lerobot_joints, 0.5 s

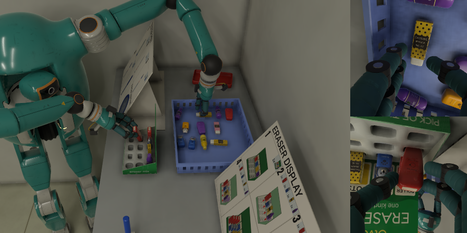R joints 95 10 -91 107 36 -43 -31, 277 277 67, 17 73 -66, -98 16 -7, 27, tips 0 -20 146, 12 26 147, -12 22 146. L joints 75 113 -98 104 -77 71 -17, 235 577 41, -23 2 -97, 92 -32 -22, 23, tips 0 30 144, 12 -10 156, -12 -10 156. Torso joints 485. Base. Camera 1104 35 862, -68 34 -65, 43 90 2
{"right_j1.pos": 95.1, "right_j2.pos": 10.5, "right_j3.pos": -90.7, "right_j4.pos": 106.7, "right_j5.pos": 35.8, "right_j6.pos": -42.8, "right_j7.pos": -31.2, "right_grip.pos": 21, "right_thumb_x.pos": 0.0, "right_thumb_y.pos": -19.6, "right_thumb_z.pos": 145.9, "right_index_x.pos": 11.5, "right_index_y.pos": 26.1, "right_index_z.pos": 146.6, "right_middle_x.pos": -11.5, "right_middle_y.pos": 22.1, "right_middle_z.pos": 145.8, "left_j1.pos": 74.6, "left_j2.pos": 112.9, "left_j3.pos": -98.5, "left_j4.pos": 103.8, "left_j5.pos": -76.8, "left_j6.pos": 70.7, "left_j7.pos": -16.9, "left_grip.pos": 18, "left_thumb_x.pos": 0.0, "left_thumb_y.pos": 29.8, "left_thumb_z.pos": 143.7, "left_index_x.pos": 11.5, "left_index_y.pos": -9.6, "left_index_z.pos": 155.8, "left_middle_x.pos": -11.5, "left_middle_y.pos": -10.1, "left_middle_z.pos": 156.1, "t1.pos": 484.7, "forward.pos": 0.0, "left.pos": 0.0, "turn_left.pos": 0.0}

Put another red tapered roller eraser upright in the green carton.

{"right_j1.pos": 105.8, "right_j2.pos": 4.7, "right_j3.pos": -91.8, "right_j4.pos": 98.9, "right_j5.pos": 55.9, "right_j6.pos": -44.8, "right_j7.pos": -38.3, "right_grip.pos": 10, "right_thumb_x.pos": 0.0, "right_thumb_y.pos": -13.7, "right_thumb_z.pos": 144.6, "right_index_x.pos": 11.5, "right_index_y.pos": 26.5, "right_index_z.pos": 146.7, "right_middle_x.pos": -11.5, "right_middle_y.pos": 13.8, "right_middle_z.pos": 143.6, "left_j1.pos": 73.0, "left_j2.pos": 111.3, "left_j3.pos": -99.4, "left_j4.pos": 103.2, "left_j5.pos": -77.3, "left_j6.pos": 68.1, "left_j7.pos": -16.6, "left_grip.pos": 18, "left_thumb_x.pos": 0.0, "left_thumb_y.pos": 28.9, "left_thumb_z.pos": 142.8, "left_index_x.pos": 11.5, "left_index_y.pos": -10.3, "left_index_z.pos": 156.0, "left_middle_x.pos": -11.5, "left_middle_y.pos": -13.7, "left_middle_z.pos": 156.6, "t1.pos": 484.8, "forward.pos": 0.1, "left.pos": -0.1, "turn_left.pos": 0.0}
